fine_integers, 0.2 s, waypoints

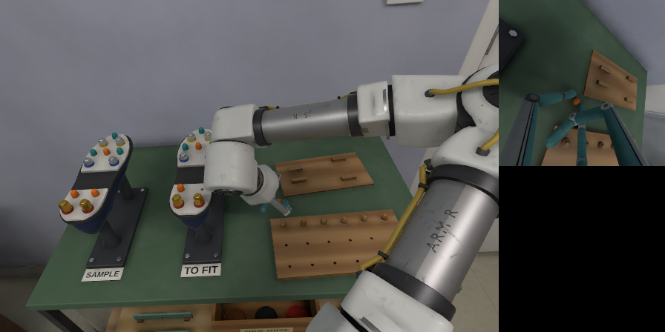R 596 -225 25, 51 -33 -79, -13 -94 30, 43, tips 0 -20 200, -38 -22 122, -17 10 200. Base. Camera 88 -177 590, 74 3 -67, -2 -100 -6
59573,-22478,2523,26963,-621,7815,4313,0,-2035,19987,-3847,-2196,12197,-1667,963,19984,0,0,0

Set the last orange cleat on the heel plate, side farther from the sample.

59576,-22523,1510,26930,-617,7884,4324,0,-1998,20006,-3841,-2187,12204,-1679,960,19979,3,3,3
